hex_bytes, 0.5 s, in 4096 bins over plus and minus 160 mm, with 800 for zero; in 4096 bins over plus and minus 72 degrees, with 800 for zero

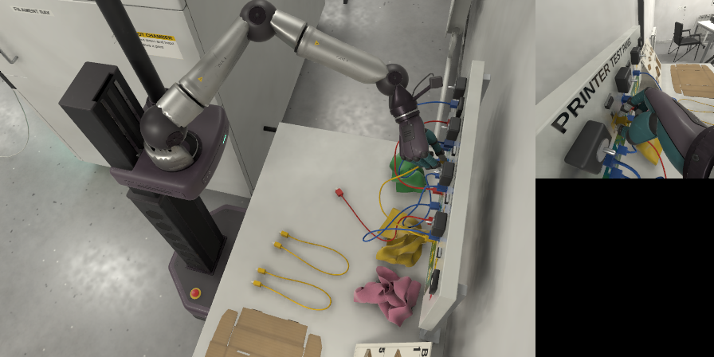R 287 970 584, 66 71 -25, -33 -2 -94, 4, tips 14 34 123, 23 60 126, 7 45 62, -10 43 56, -22 41 51. Base. Camera 1276, -12 85 51, 99 14 0

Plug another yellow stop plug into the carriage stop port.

7D78097E78107FD7E3FFF8288007FD7FE80B80B800800800800800800800800800800800800
